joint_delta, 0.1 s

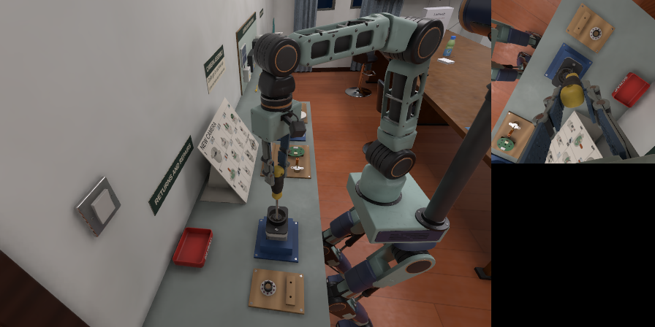R joints -18 5 8 87 -1 89 75, 404 176 325, 0 0 -100, 76 65 0, 31. Torso joints 306. Base. Camera 438 657 731, 7 -79 -61, -100 -3 -7

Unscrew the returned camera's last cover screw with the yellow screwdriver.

R485508492498502498769469 B500500500
